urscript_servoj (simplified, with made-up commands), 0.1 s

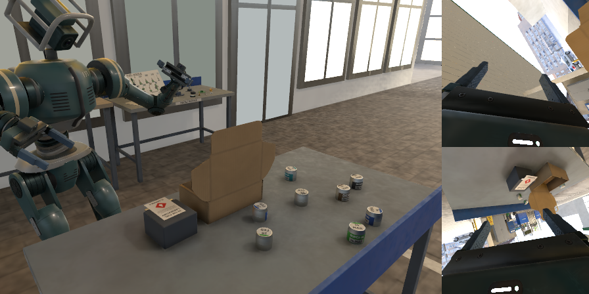R joints 2 42 26 144 -114 85 13, 399 -275 272, 76 37 -54, -37 92 11, 110. L joints 4 56 19 127 -46 37 -15, 411 226 433, 49 -84 24, 79 31 -52, 110. Torso joints 400. Base. Camera 1192 -756 596, -47 81 -35, 86 51 0
right: servoj([0.0340, 0.7313, 0.4530, 2.5098, -1.9899, 1.4879, 0.2241])
right: rq_move(0)
left: servoj([0.0616, 0.9836, 0.3257, 2.2100, -0.7970, 0.6485, -0.2630])
left: rq_move(0)
set_torso([0.400])
set_base([0.000, 0.000, 0.0000])

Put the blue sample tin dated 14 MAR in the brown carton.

right: servoj([0.0329, 0.7307, 0.4529, 2.5096, -1.9907, 1.4871, 0.2228])
left: servoj([0.0501, 1.0391, 0.2718, 2.2327, -0.5675, 0.3874, -0.2005])
